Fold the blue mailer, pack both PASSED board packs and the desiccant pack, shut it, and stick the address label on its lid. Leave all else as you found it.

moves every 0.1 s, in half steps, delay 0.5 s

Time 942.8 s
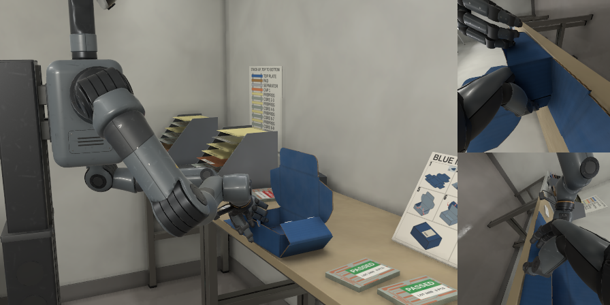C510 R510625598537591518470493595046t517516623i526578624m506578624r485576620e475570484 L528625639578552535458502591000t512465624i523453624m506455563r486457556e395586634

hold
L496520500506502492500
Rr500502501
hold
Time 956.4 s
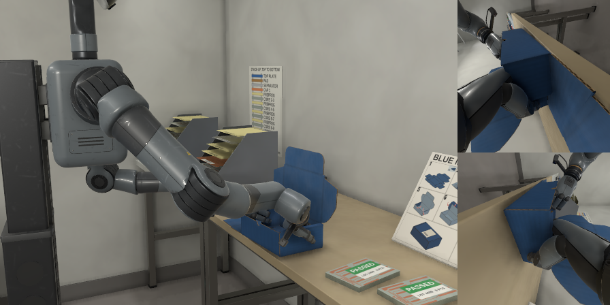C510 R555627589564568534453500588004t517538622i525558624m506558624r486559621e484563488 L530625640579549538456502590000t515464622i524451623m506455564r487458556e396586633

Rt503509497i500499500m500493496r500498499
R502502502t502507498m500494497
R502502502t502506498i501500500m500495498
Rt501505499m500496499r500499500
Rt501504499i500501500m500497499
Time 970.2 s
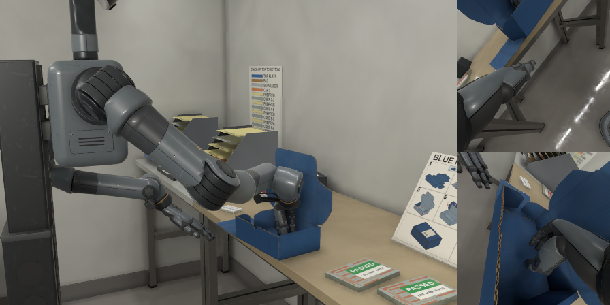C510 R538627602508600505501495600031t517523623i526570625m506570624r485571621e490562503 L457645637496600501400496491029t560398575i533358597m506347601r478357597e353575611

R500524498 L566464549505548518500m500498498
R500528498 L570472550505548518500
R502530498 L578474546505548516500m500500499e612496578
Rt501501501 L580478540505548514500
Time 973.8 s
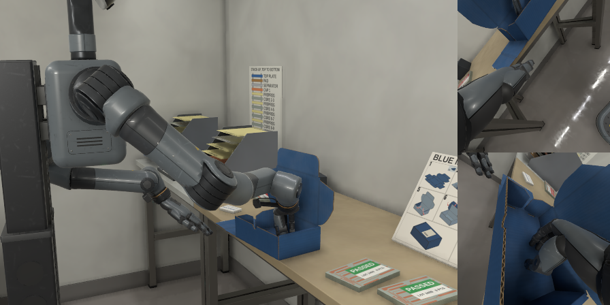C510 R538631602508600503502497600031t517523623i526570625m506570624r485571621e489563506 L456642637494600500400494492028t558397574i533358597m506347602r478356598e352574613

L506504502r500498497
Rt500503501 L508504504
L508504504r500497497
hold
Lr500497497
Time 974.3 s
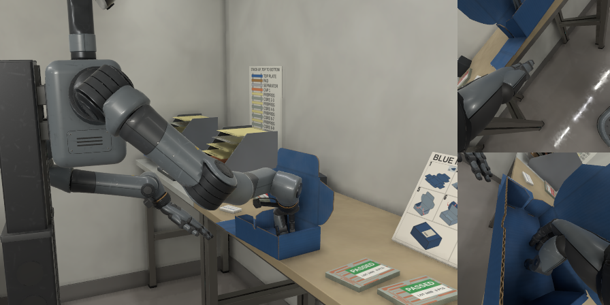C510 R538631602508600503502497600031t517523623i526570625m506570624r485571621e489563506 L456644636495600500401495490028t558397574i533358597m506347602r478357599e352574611

Lr500498497
L508502504
R500528498 L525504513
R502526498 L543504524498500500500r500499498
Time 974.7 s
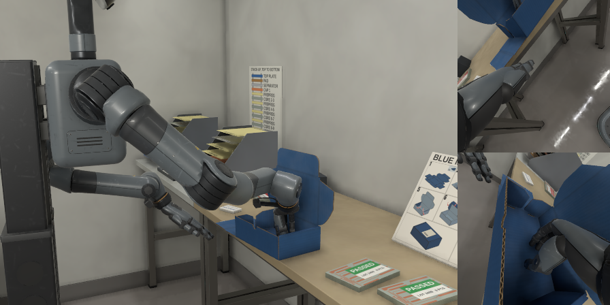C510 R538631603508600503502497600031t517523624i526570625m506570624r485571621e489563506 L456644636494600500401495491028t558397574i533358597m506347602r478357599e353574612

R502524498 L547502528
Rt501503499 L537500524
L525490515
Rt500504499 L515476511500502500500
R500524498 L509458512500508500500r500497497
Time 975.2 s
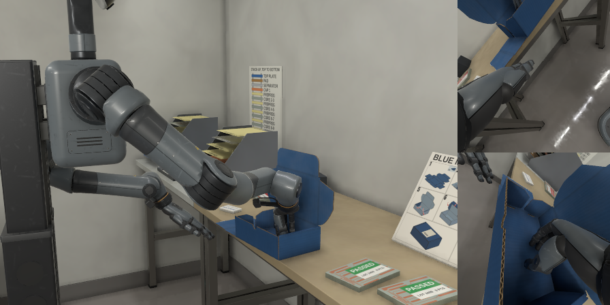C510 R538631602508600503501497600031t516523624i526570625m506570624r485571621e489563506 L458644637494600500401495491028t558397574i533358597m506347602r478357599e354576613

L505444516500516500500
L509440518500524500500m500500499r500497496
L515440519500528500500r500498497
L525440519500534502500r500500499
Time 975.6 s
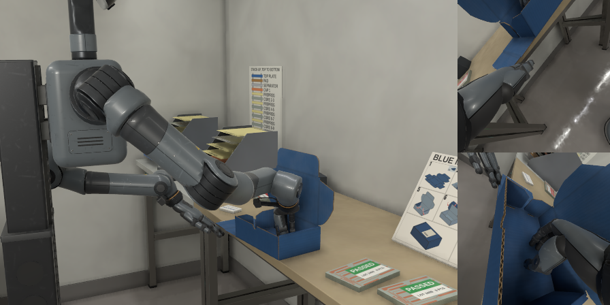C510 R538631603508600503501497600031t517523624i526570625m506570624r485571621e489563506 L465643642495600499401495491028t558397574i533358597m506347602r478358600e360579618

L535440518500540504500m500498497e538492582
Rt500502500 L547440516500544508500r500501501
L555444513501544512500
Rt501502501 L566448511505546516500m500499499
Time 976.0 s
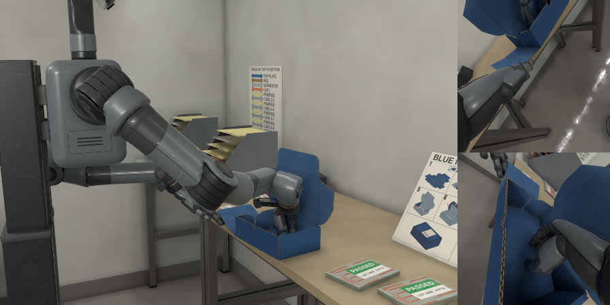C510 R538631602508600503501497600030t517523623i526570625m506570624r485571621e489563506 L466632645495600500400495502027t558397574i533358597m506349603r478356597e359577627

Rt501501501 L576448510509550518500i500499499
L582456508511550517500m500499499
Rt502499501 L586466504509550514500
Rt503497501 L588470504508552508500m500498499
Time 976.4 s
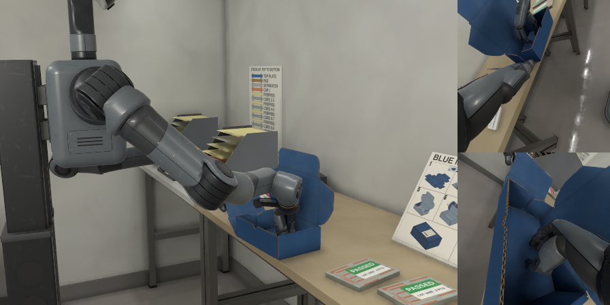C510 R538631603508600503501497600030t516524623i526570625m506570624r485571621e489563506 L472619648492600503405491531027t558397574i533358597m506348602r478356597e367575644

L586474504504550502500
Rt504494501 L570490497498530498500m500496496
Rt504493502 L549506486494510496500
Rt505492502 L525510487m500496495
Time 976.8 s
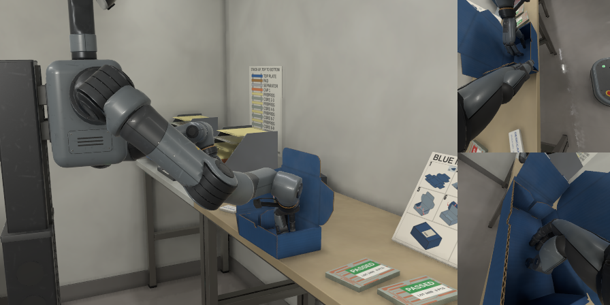C510 R538631603508600503501497600027t515527623i526570625m506570624r485571621e489563506 L486608651482597515425477562027t558397574i533358597m506349603r478356597e391571661

Rt505491502 Lm500495494
L504504498498498500500m500495494
Rt506490502 Lm500495494
Rt506489502
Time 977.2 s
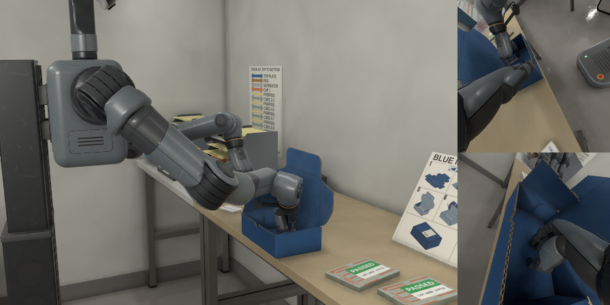C510 R539631603509600504501496600026t515528623i526570625m506570624r485571621e489563506 L503603652485596524450472582027t558397574i533357596m506350605r478356597e414565666

Rt506489502 Lm500501500
Rt506488501 Lt510507504i499505505m500503503
Rt506487501 Lt522532520i498513513m500510510r501505506
Lt514562538i497528523m500529521r502515514
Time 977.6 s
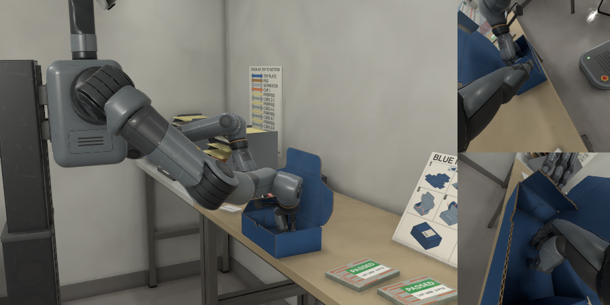C510 R539631603509600504501496600027t515527623i526570625m506570624r485571621e489563506 L506604650487597522450474583028t558397574i533357596m506347601r478356597e416565665

Lt481585545i497530521m500539522r502521517
Lt443587531i498520513m500530514r503524516
Rt504493502 Lt444560513i499512506m500517506r502517509
Rt503495502 Lt468529500m500509501r502515507
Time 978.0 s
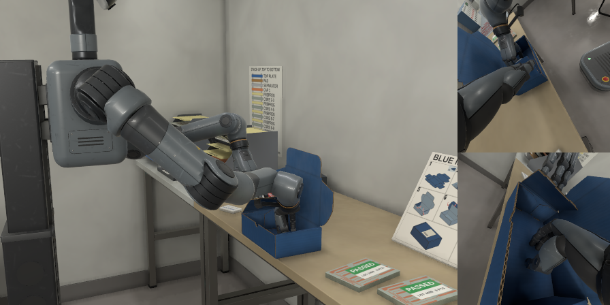C510 R539631603509600504501496600030t517524623i526570625m506570624r485571621e489563506 L506604650487597521450475583030t563400576i533360599m506347600r478356597e416566665

Lt487513496m500508500r501510503
Rt502498501 Lt494506498m500507499
Rt501499500
Rt501500500 Lt497501500
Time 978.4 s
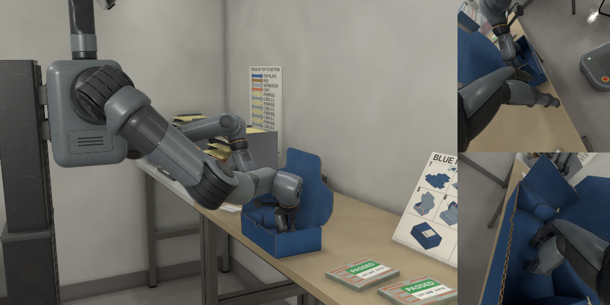C510 R539631603508600503501496600035t519519623i526570625m506570624r485571621e489563506 L506604650487597522450475583088t542492625i530389622m506385624r481380616e416566664

Rt500501500 Lm500499500
Rt500502500 L508500498498504500500t500496501i500504501m500505500r500504500
Rt500502500 L529492489492518496500t500495502i499505502m500506501r501506500
Rt500503500 L547486478486528493500i499505501m500506500
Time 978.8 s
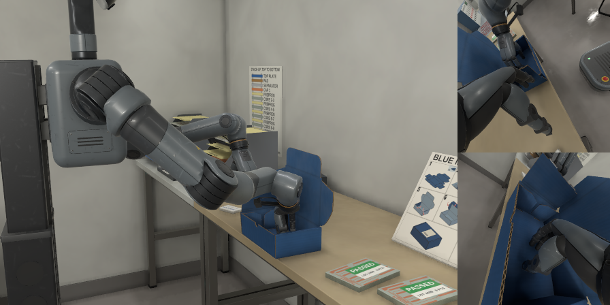C510 R539631603508600503501497600036t519518625i526570625m506570624r485571621e489563506 L506604650487597522450474582096t519513622i529393623m506396624r482393621e416566664

Rt500504500 L550494470484520493500t500493501i499507500m500505500r500505500
L540506466484506493500t500495501m500505500r501506500
Rt500505500 L534516466482500493500i500504500m500505500
Rt500505500 L534524468482500493500i499506500m500505500r501506500
Rt500506500 L531530472484500493500i499506500m500505500r501506500
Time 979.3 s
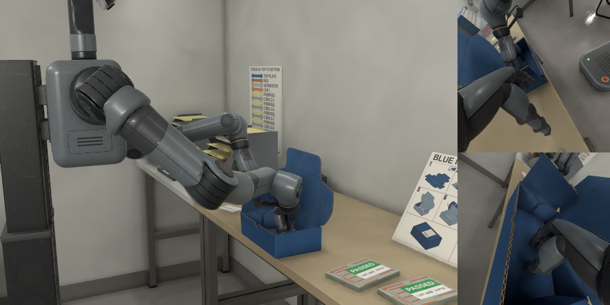C510 R538631603508600503501497600035t518519624i526570625m506570624r485571621e489563506 L508603649489597520454477586095t517510623i529397624m506401624r482397621e419565664

L531534478488500493500i500504500m500505500r501506500
Rt500507500 L529536481t500506499i500504500m500505500r501506500
Rt500507499 L527536485i500505500m500505500r500505500
Rt500507499 L522538491t500504499i500504500m500505500r500505500
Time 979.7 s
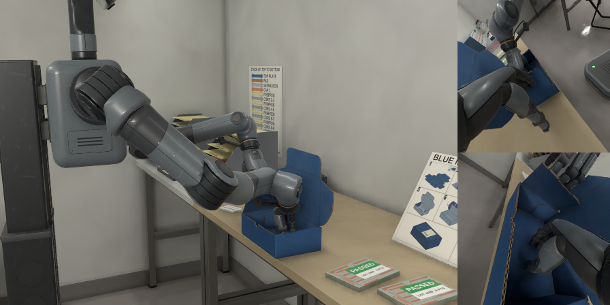C510 R538631603508600503501497600034t517520624i526570625m506570624r485571621e489563506 L516603641496600509461490592082t517505624i528404625m506408625r483404621e425565661

Rt500508499 L520536495i500505500m500505500r500505500
L518536497i500505500m500505500r500505500
L514536497i500505500m500505500r500505500
Rt500508499 L512532497i500505500m500505500r500505500
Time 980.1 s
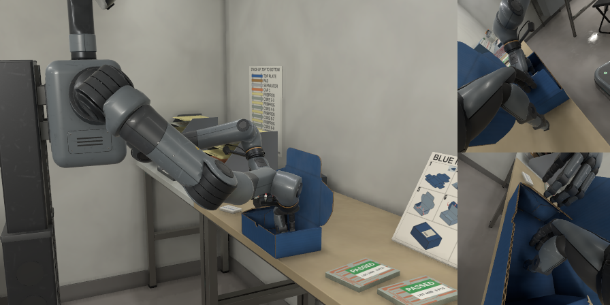C510 R538631602508600503501497600034t517520624i526570625m506570624r485571621e489563506 L522609635500600500461500592074t517505624i527414625m506414625r484411621e429567657

L510528498i500505500m500504500r500505500
L510528502502500498500i500505500m500504501r500505500
Rt500509499 L510528504504500492500i500505500m500499501r500505500
L512526509507500486500i500505500r500505500
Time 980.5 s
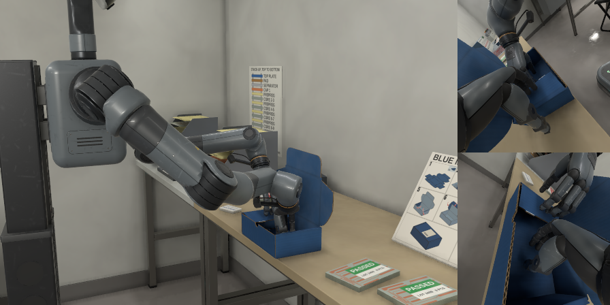C510 R538631602508600503502497600032t517521624i526570625m506570624r485571621e489563506 L526616633500600500461500592072t517509623i527420625m506421624r484417621e432567654

L511522513509500480500t500496501i500501500m500501500r501506500
L511520515511498477500t500490502i500503499m500503499r501507500
L511518517511498473500
L511516517514500469500t500493501i500503499e456524494
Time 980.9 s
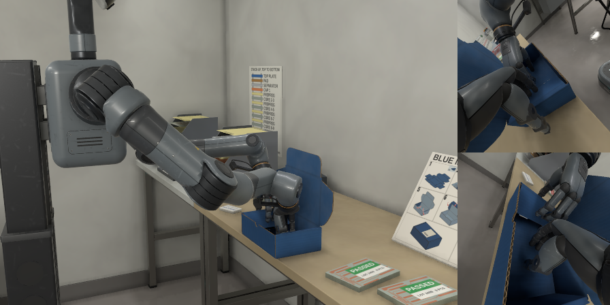C510 R538631602508600503502497600032t517522624i526570625m506570624r485571621e489563506 L528621632501600500461500592066t517509623i526426625m506426624r485423621e433568652

L509514516516500467500m500501500
Rt501506499 L507510514516500467500
Rt501505499 L507508514516500467500i500503500r500501500
Rt501503499 L507508512514500467500t500499500m500501500
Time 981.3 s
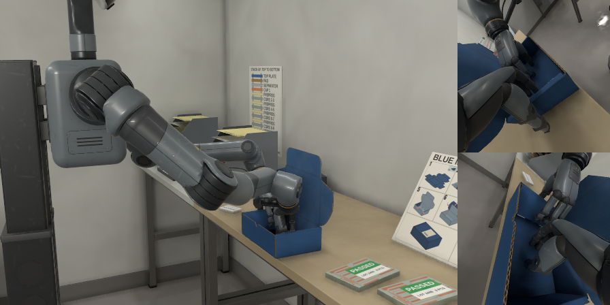C510 R538631602508600503502497600031t517523624i526570625m506570624r485571621e489563506 L530625633515599506461500592061t517505624i526428625m506427624r485430621e429571652

Rt501501500 L505508510514500469500
Rt501499501 L502506508513500473500
Rt501496501 L500504506511500475500t500499500i500503500m500501500r500501500
Rt501495502 L502502502509500480500t500498500i500504499m500501500
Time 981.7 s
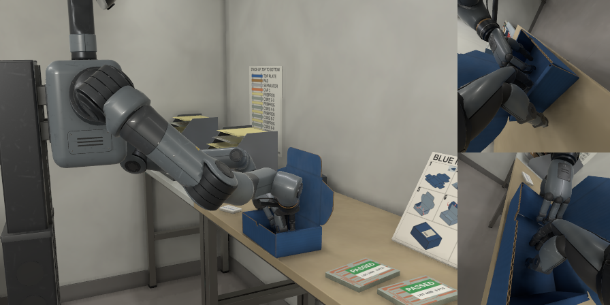C510 R538631602508600503501497600027t516526623i526570625m506570624r485571621e489563506 L532626636538591516461500592053t517498625i526429624m506429624r486433621e419575650

Rt501493502 L502502502507500486500t500497500i500505499m500501500
Rt502491502 L502500502504500492500t500496500i500505499m500502500
Rt502490502 L502498504502500496500t500495500i500506499m500502500r500501500
Rt502488503 Lt500495500i499507499m500502500
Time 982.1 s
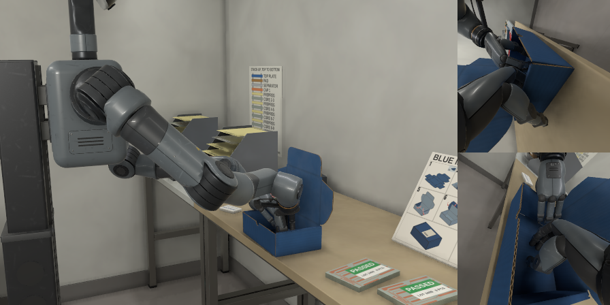C510 R538631603508600504501496600024t516530622i526571625m506570624r485571621e489563506 L533627638558578525461500592051t517497625i526430624m506429624r486434621e410579649

Rt502487503 L500500504t500494500i499508499m500503500r500502500
Rt501486503 L500500504500500500500t500493499i499509498m500504499r500503500
Rt501485502 L502500502t500492499i499510498m500505499r500504500
Rt501484502 Lt500485497i499517497m500512499r501508500
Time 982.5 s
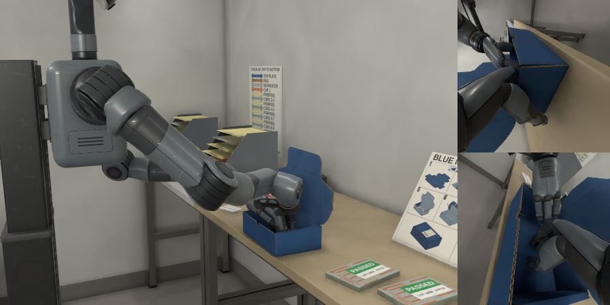C510 R538631603508600504501496600024t517530622i526571625m506570624r485571621e489563506 L533626638567569528461500592047t518494625i526431624m506431624r486434621e406580648

Rt501483502 Lt500486497i499517497m500511499r501511500
Rt502483502 Lt500487497i498518496m500511499r501511500
Rt502482502 Lt501488497i498518495m500509499r501509500
Rt502481502 Lt501485497i498519495m500508499
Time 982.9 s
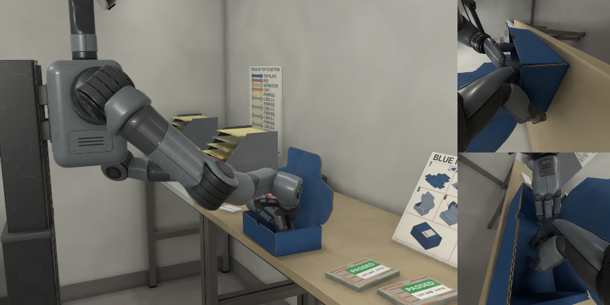C510 R538631603508600504501496600025t517529623i526571625m506570624r485571621e489563506 L533625639567568528461500592036t518488625i525435624m506434624r486436621e405580648

Rt501481502 L502502510502502502500t501484496
Rt501482501 L501502514t501482496i498518494
Rt501483501 L501502516500502500500t501481495i498519492m500506497
L501500516t501480495i498520492m500507497r500504498
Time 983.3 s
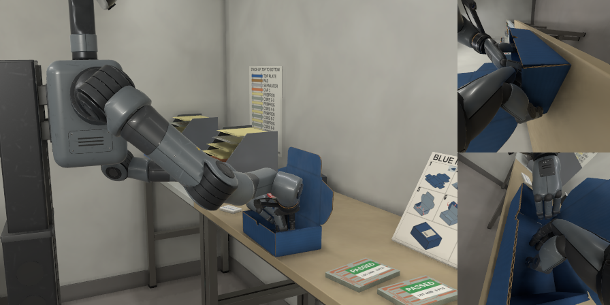C510 R538631604508600504501495600026t517528623i526571625m506570624r485571621e489563506 L533625638568568528461501592017t518477623i525441625m506444623r487445621e406580648

Rt501488501 L501500516
R498526492t501491501 L501498516t501478493i498520491m500507496
Rt500494501
Rt500496501
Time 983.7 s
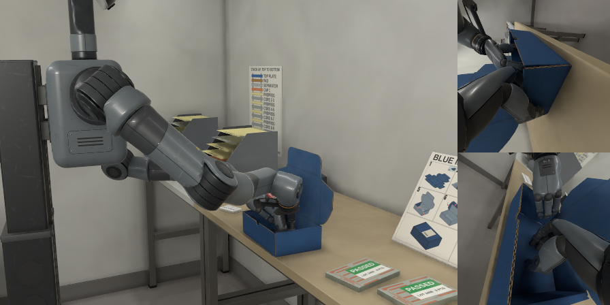C510 R538631603508600504501496600032t517522624i526571625m506570624r485571621e489563506 L533625638568568527462500593015t518477623i524443626m506447625r487451621e406579649

Rt500497501 L506498508
R500526490t501499500 Li498520492m500507497r500501500
Rt501499500
Rt501500500
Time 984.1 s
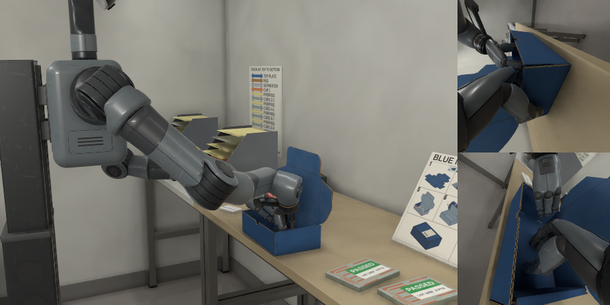C510 R538631603508600504501496600039t517515624i526571625m506570624r485571621e489563506 L532625640568568526463501593015t518477623i524444626m506448625r487453621e405579650

Rt501500500
Rt501501500
Rt501501500 Lt501483496i499514494m500505497
Rt501502500 L504500504500498504500t500495499i500504498m500501499r500501500
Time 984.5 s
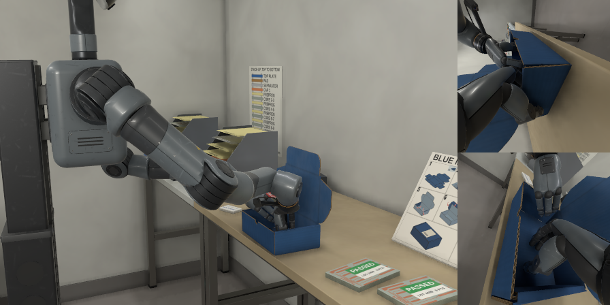C510 R538631603508600503501497600037t516517625i526571625m506570624r485571621e489563506 L532625641568568526463501593014t518478623i524445626m506448624r487453621e405578651

R498524496t501502500 L502500504500498506500t500501500i500499500m500499500r500499500
Rt501503501 L502502504498500510500t500501500i500499500m500499500r500498500
L500504504493500518500t500502500i500499500m500498500r500497500
Rt501504501 L496510502489500527500t500502500i500499500m500498500r500497500
Rt502504500 L492514502486500537500t500505500i501494499m500492500r499492500e536488508
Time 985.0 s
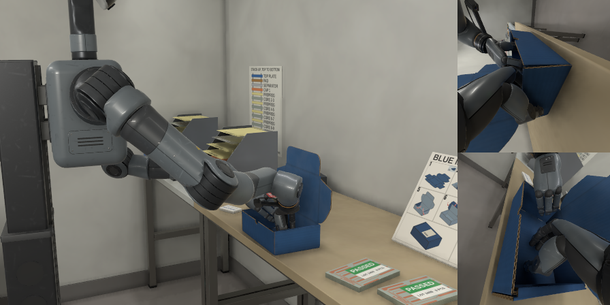C510 R538631603508600503501497600035t517519624i526571625m506570624r485571621e489563506 L532625641568568526463501593015t518478623i524445626m506449624r487453621e405578651

L492514502484500543500t499502500i501488498m500485500r499487500
Rt502505499 L494516500482500543500t499498500i501490497m500486499r498483500
L498512500482500541500t499494500i501492497m500492499r499490499
L498510498484500539500t500493501m500499500r499494500
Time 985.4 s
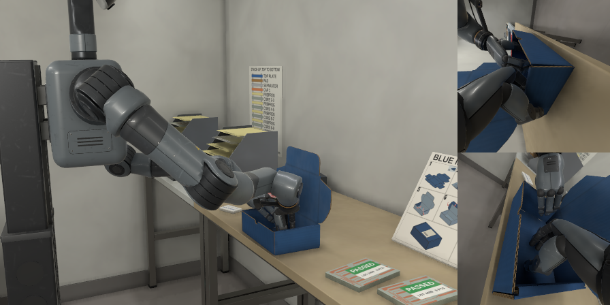C510 R538631603508600503501497600034t516520624i526571625m506570624r485571621e489563506 L531625641561576524463500593020t518480623i524441626m506446625r487450621e407578652

Rt502506500 L500506498492498532500t500494500i500499499m500502500r500499500
L502504498501496524500t500496500i500502500m500503500
L502504500503498514500t500495499i500497501m500501499
Rt502507499 Lt502485497i500503501m500504499
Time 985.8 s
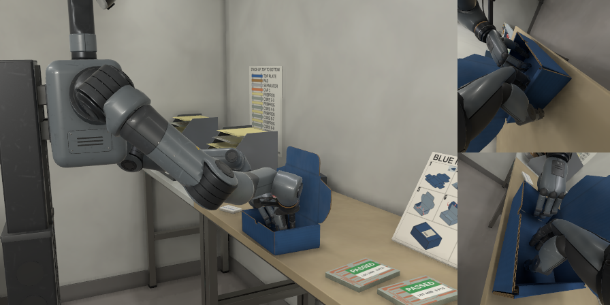C510 R538631602508600503501497600033t517521624i526571625m506570624r485571621e489563506 L528628640535592514463500593034t517481623i526430624m506431624r486435621e417574654

Lt503475493i499509499m500506498
Lt504473491i499512498m500508498
Rt502508499 Lt503476492i499510498m500509497
Lt504476492m500510497r500502500
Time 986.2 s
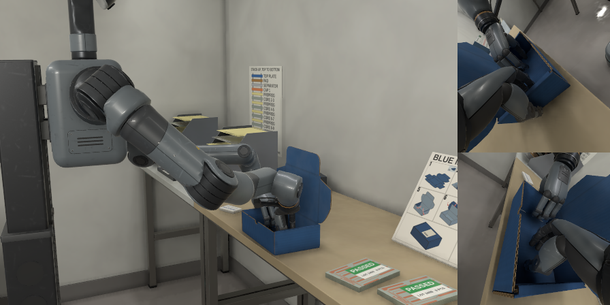C510 R538631602508600503501497600033t517521624i526571625m506570624r485571621e489563506 L527629640516598511461496592030t516476623i526428623m506431624r486433621e426570654

Rt502509499 L504500496496500498500
Rt502510499 L504500498494502498500
L504498500492502498500
L504498500492502496500
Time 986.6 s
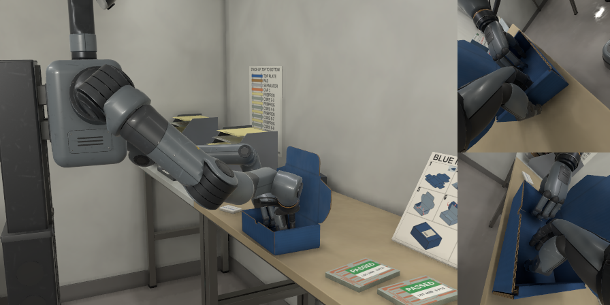C510 R538631603508600502501498600034t517520624i526571625m506570624r485571621e489563506 L527629640514598512461494592022t516470623i526432623m506432624r486433621e427570654

Rt502511499 L504496500490502496500t504476491i499509497m500509497r500502500
L504494500490502496500m500510497
Rt502511499 Lt504477492i499510498r500503500
L504496498494500498500
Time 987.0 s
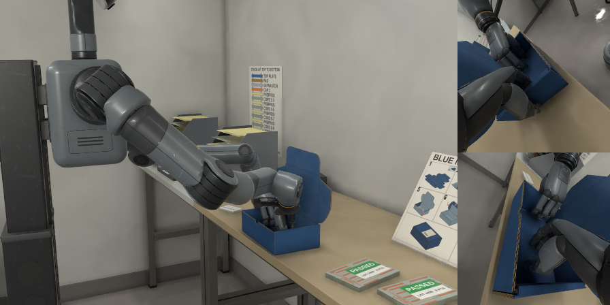C510 R538631602508600502501498600033t517521624i526571625m506570624r485571621e489563506 L527629641515598509462497592018t516469623i525434623m506434624r486434621e427570654

L504496498494500498500m500509497
Rt502511498 L506496496494502498500t504477491i499509497m500510496r500503500
hold
Rt502512498 Lm500509497
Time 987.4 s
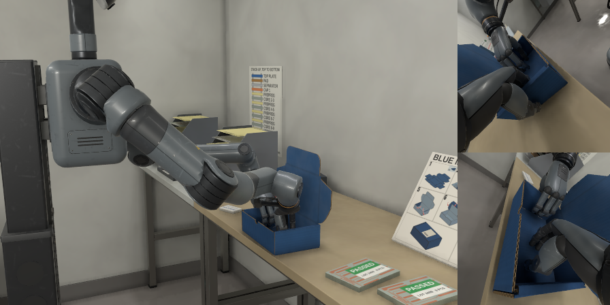C510 R538631602508600502501498600032t517522624i526571625m506570624r485571621e489563506 L526628641517598503463503593014t516466622i525435623m506436624r486436621e426570655

hold
hold
Lm500506497
R498526502 L506498494500498498500t503484495i500502500m500503499
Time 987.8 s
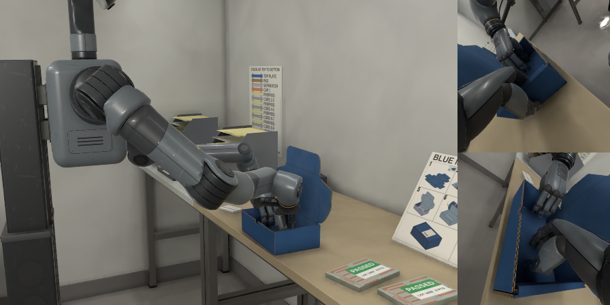C510 R538631602508600502502498600032t517522624i526571625m506570624r485571621e489563506 L526628642518598500464506593009t516464622i525439623m506439624r486438621e426570655

R496528500 L506498496504496500500t503489497i500499501m500502499
R496530500t502513498 L506498496508496498500t503492498i500498501m500502499
L508498496508498494500t502495498i500498500r500502499
L510498500511500485500t501496499i500497500m500502499
L514498503515500473500t501497499m500501499
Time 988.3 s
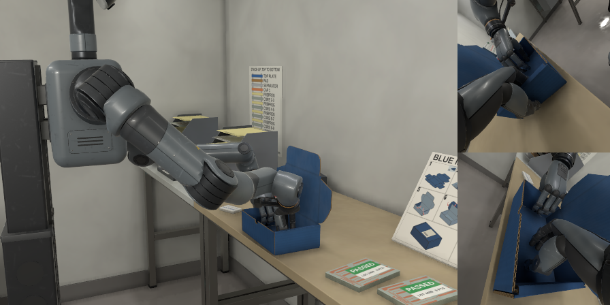C510 R538631602508600502501498600032t517522624i526571625m506570624r485571621e489563506 L526628642518598500463506593006t516463622i525441622m506441624r486440621e426570655

L516496503518498463500t500495499m500502499
L516498505520498457500t500495499
L518498505518500457500m500501500
Rt502502500 L518498505518500459500t499496499
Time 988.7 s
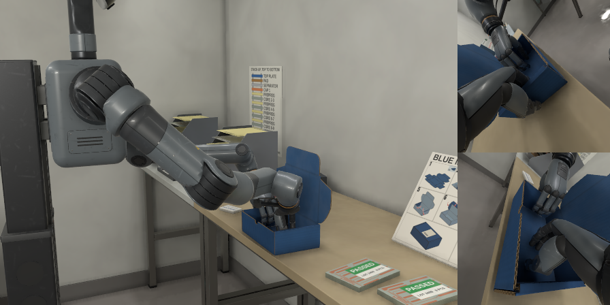C510 R538631602508600502502498600031t517523623i526571625m506570624r485571621e489563506 L526628642520598507462502592009t517465623i525438623m506440624r486440621e424570655

Rt502501501 L516500505516500463500i500499501
Rt502499501i500501500 L514504505514500469500
Rt502497501 L512504505509500478500
Rt502496501
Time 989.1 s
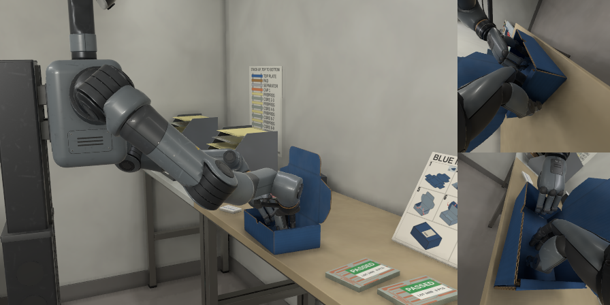C510 R539631602508600503501497600023t517531622i526570625m506570624r485571621e489563506 L529627643546587519461500592010t518465623i525436623m506441624r486440621e415574654

Rt502494502 Li500501500
Rt503493502
Rt503492502
Rt503491502 L510504504500504500500
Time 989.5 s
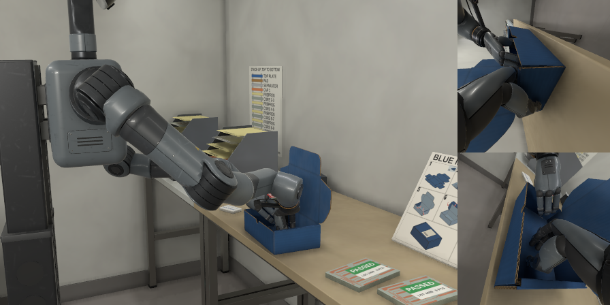C510 R539631602508600504501496600023t517531622i526570625m506570624r485571621e489563506 L532626644566570528461500592011t518465623i525435624m506441624r486441621e407578651

Rt503491502 L514502507500510500500
Rt503490502 L518502509500510502500
Rt504489503 L520502509
Rt504488503 L518502507t499497499
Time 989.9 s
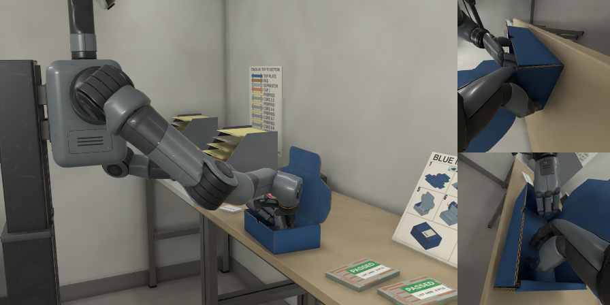C510 R538631603509600504501496600025t516529622i526571625m506570624r485571621e489563506 L532626645567568529461500592010t517465623i525436624m506441624r486441621e406578651

L514504505
Rt504487502 L512504503
Rt504486502
hold
